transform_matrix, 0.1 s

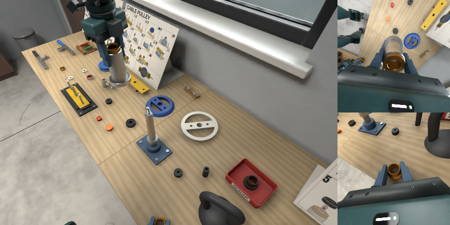R 319 -185 28, 73 37 -57, 45 -89 -1, 34. L 534 143 337, -1 0 -100, 100 9 -1, 50. Base. Camera 242 -299 654, 51 42 -75, 61 -79 -3
right matrix: 0.511 0.447 0.734 0.319 0.247 -0.895 0.373 -0.185 0.823 -0.009 -0.567 0.028; gripper: 0.034
left matrix: -0.091 0.996 -0.008 0.534 0.996 0.091 0.004 0.143 0.005 -0.007 -1.000 0.337; gripper: 0.050
base: 0.000 0.000 0.000

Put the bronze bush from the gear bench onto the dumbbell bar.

right matrix: 0.510 0.447 0.735 0.319 0.247 -0.895 0.372 -0.185 0.824 -0.008 -0.566 0.028; gripper: 0.024
left matrix: -0.091 0.996 -0.006 0.534 0.996 0.091 0.004 0.143 0.004 -0.006 -1.000 0.342; gripper: 0.039
